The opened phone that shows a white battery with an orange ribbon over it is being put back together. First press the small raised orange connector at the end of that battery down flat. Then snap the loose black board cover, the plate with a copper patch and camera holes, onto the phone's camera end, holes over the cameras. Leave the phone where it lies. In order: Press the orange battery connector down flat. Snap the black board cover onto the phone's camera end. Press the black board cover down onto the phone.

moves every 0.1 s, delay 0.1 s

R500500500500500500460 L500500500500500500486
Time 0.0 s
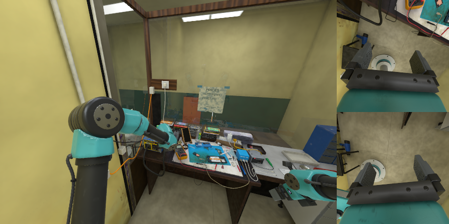C522 R632639334501592540600497505094 L499635406511593534599491493094

R499502508500499501460 L506503505501502500500
R497506519501498501460 L514507512502505499500
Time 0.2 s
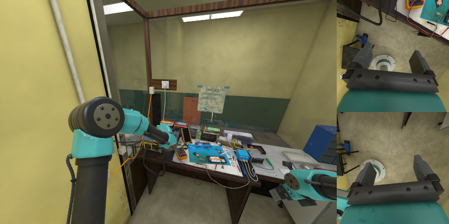C522 R632639335500592540600498505083 L500636407511593535599491492083

R495511533503498502460 L524513520502508498500
R493514544504497503460 L532517527504510497500
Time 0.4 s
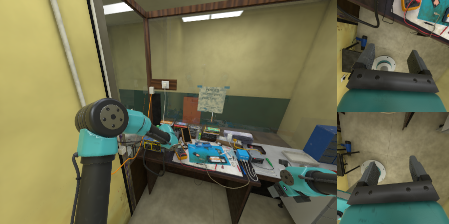C522 R631641342498591542600499507065 L505638411515592535598490486080

R492516551504497503460 L537521531505512496500
R492516551504497502460 L537520531506512496500
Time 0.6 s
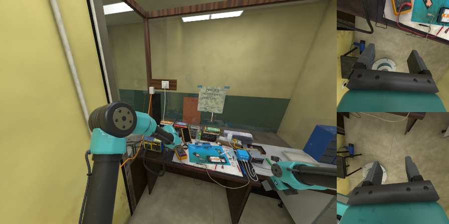C522 R629645353495590544600501509047 L513643417520591537596488477080

R493516551505497502460 L538521531507512496500
R492516552506498502462 L538521532507512496500
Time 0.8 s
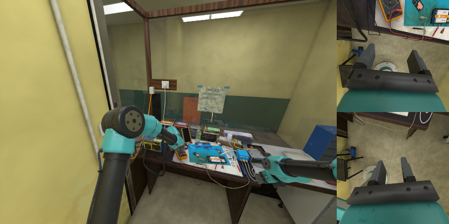C522 R628647361493589546599502511034 L519646423525589539594487470080

R493516551507498502500 L537520531507512496500
R493517551507498502500 L537521532508511495500
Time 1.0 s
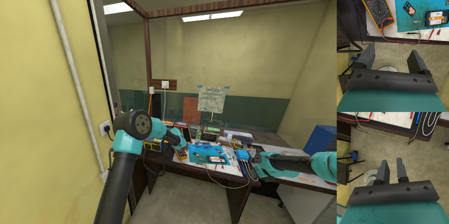C522 R626651373491586550599503513016 L528651430531586541591486461080

R493517550507499502500 L536521531509511495500
R492517550508500501500 L535521531509511496500
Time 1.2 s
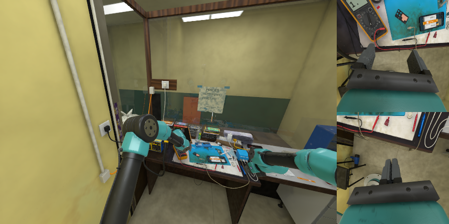C522 R624656387489583555599504514000 L537657438539581543586486450080

R493517550508500501500 L536522531510510496500
R493517550508500501500 L536523531511510495500
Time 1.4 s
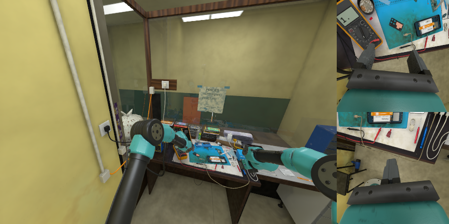C522 R623660398488580559599504515000 L546662444544577546581487443080

R493518550509500501500 L535524531511510495500
R493518550509500500500 L534524531511509496500
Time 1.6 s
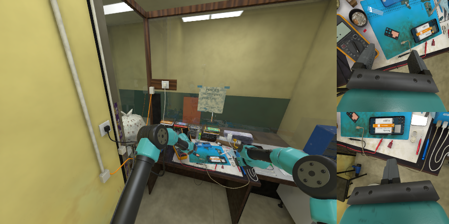C522 R621664409487576564599504515000 L553668451551572548576489436080

R494519549510501500500 L532526530512508496500
R493521549510501500500 L532529528513508496500
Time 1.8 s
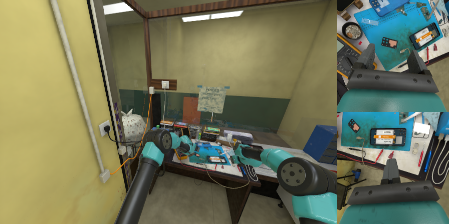C522 R620667417487572568599503515000 L559672456554568550573492432080

R494522546510501499500 L525527522511507497500
R493524545511502499500 L516524515507505498500
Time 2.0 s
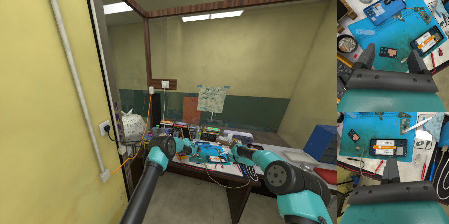C522 R618673430488566574599501514000 L567680462560561553567498426080

R495523537510502500500 L508517508504503498500
R497522525507502500500 L502511503
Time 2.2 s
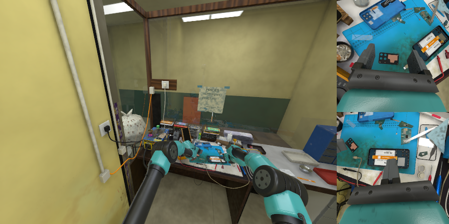C522 R617678439489560579599500513000 L569684463562558553565499424080

R500516513 L500505501501501500500
R500510504502501500500 L500503500501501500500
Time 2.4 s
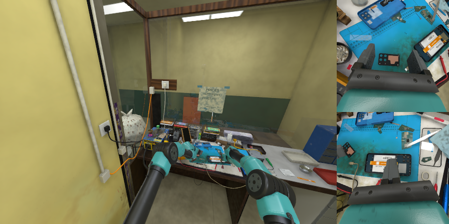C522 R616682442490558581599500512000 L569685464562558553565500424080

R501504501 L500502500
R500503500
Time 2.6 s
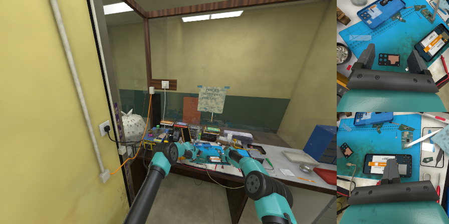C522 R616683442491557581599500512000 L569686464563558553564500424080

R500502500
hold
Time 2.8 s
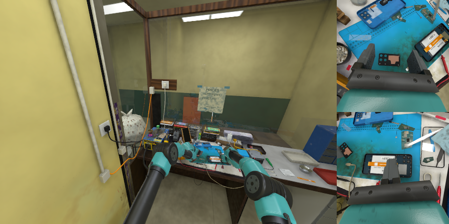C522 R616684442491557581599500512000 L569686464563557553565500424080

hold
R500501500
R501508500 L499503501
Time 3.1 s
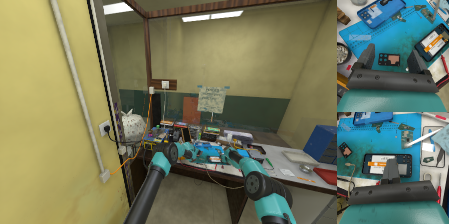C522 R616684442491557581599500512000 L569686464563557553565500424080

R502515500 L499507502500499500500
R501516500500499500500 L499508502
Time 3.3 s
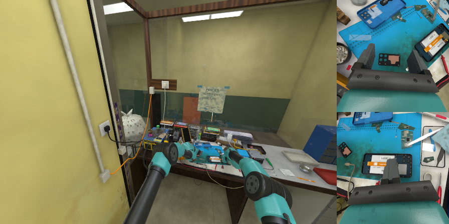C522 R617686442491557581599500512000 L568687464562558553565500424080

R500511500 L500507500
R500508500 L500507500
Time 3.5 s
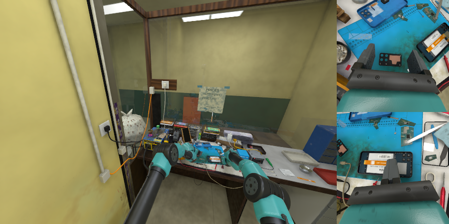C522 R617689442490557581599500512000 L568688464562557553565500424080

R500507500 L500506500
R501505500 L500504500
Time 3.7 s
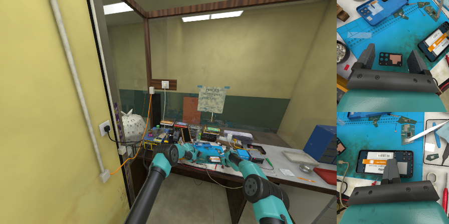C522 R617691443490557581599500512000 L568690464562558553565500424080

L500503500
R500501499
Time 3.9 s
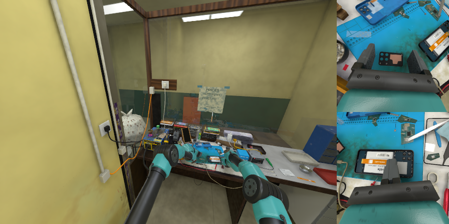C522 R617691443490557582599500512000 L568691464562558553565500424080

R499498499 L500501501
R500491500
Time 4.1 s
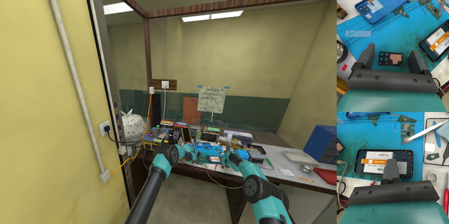C522 R617691442490557581599500512000 L568691464562557553565500424080

R500484500 L500501500
R500488500
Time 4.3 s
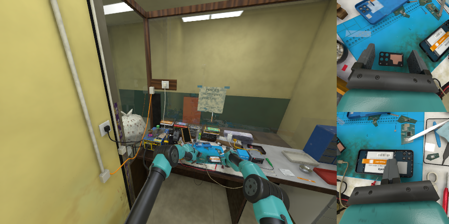C522 R617688442490557581599500512000 L568691464562558553565500424080

hold
hold
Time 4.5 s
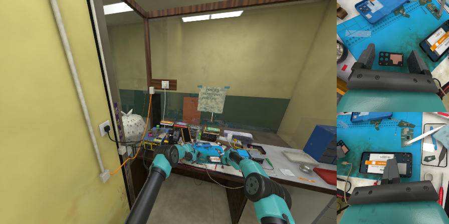C522 R617687442490557581599500512000 L568691464562557553565500424080

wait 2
L500502500
L500503499
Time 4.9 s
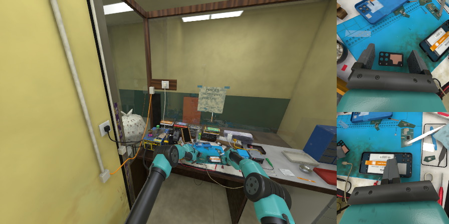C522 R617687442490557581599500512000 L568691464562557553565500424080

L500503499
L500503500
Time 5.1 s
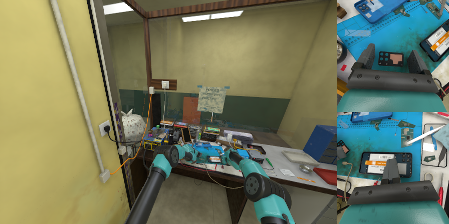C522 R617687442490557581599500512000 L568692464562557553565500424080

L500503500
L500503500
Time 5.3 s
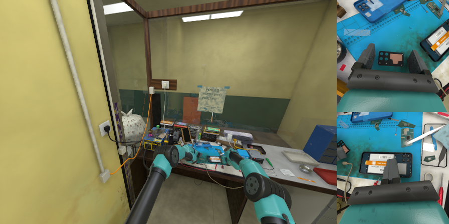C522 R617687442490557581599500512000 L568693464562558553565500424080

L501503500
L500503500
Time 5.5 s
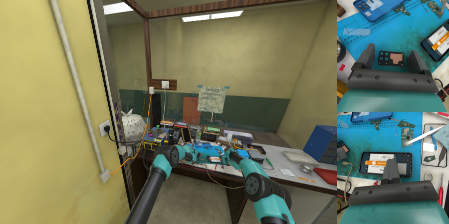C522 R617687442490557581599500512000 L568693464562557553565500424080

L500500500
hold
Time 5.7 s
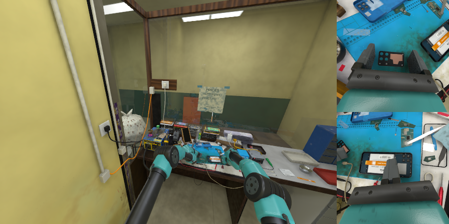C522 R617687442490557581599500512000 L568693464562557553565500424080

hold
hold
hold
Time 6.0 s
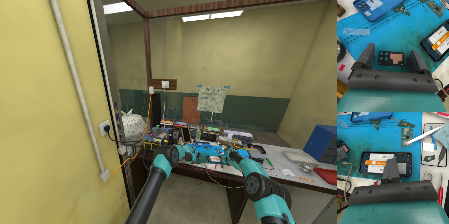C522 R617687442490557581599500512000 L568693464562557553565500424080

hold
L500500500500500500480
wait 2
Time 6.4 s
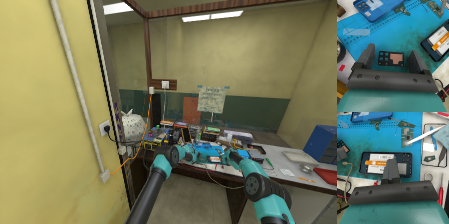C522 R617687442490557581599500512000 L568693464562557553565500424075

hold
hold
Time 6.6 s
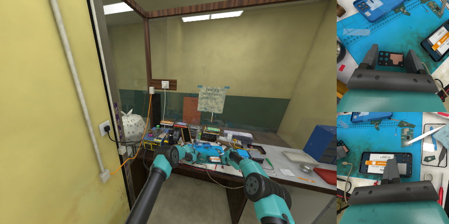C522 R617687442490557581599500512000 L568693464562557553565500424066

hold
L500499499500501500494
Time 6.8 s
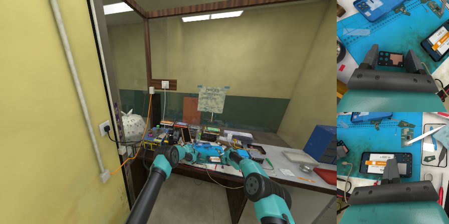C522 R617687442490557581599500512000 L568693464562557553565500424065

L500497499
L498495496500503500500
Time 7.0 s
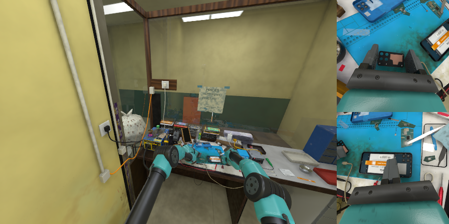C522 R617687442490557581599500512000 L568693464562558553565500424065

L496494490500508500500
L493496484500512500500
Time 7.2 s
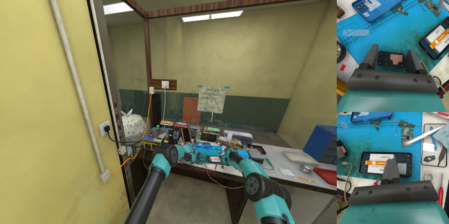C522 R617687442490557581599500512000 L568691462565558550561500420065

L491499479500515500500
L492501479500515499500
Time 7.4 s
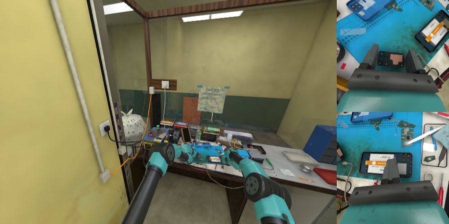C522 R617687442490557581599500512000 L566691458570558543552501414065

L492503481499514499500
L495505485499511500500
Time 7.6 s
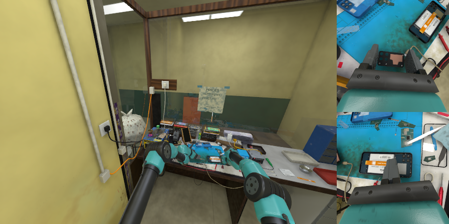C522 R617687442490557581599500512000 L564691454574557535543500410065

L496504493500506500500
L499504497
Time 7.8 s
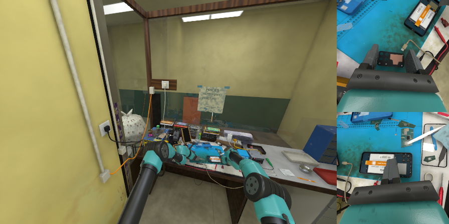C522 R617687442490557581599500512000 L564692452576557531538500408065

hold
L500502500
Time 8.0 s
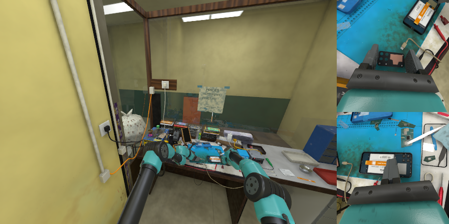C522 R617687442490557581599500512000 L564693451576557531538500407065

hold
hold
R500499500500500500540 L500500500500500500511
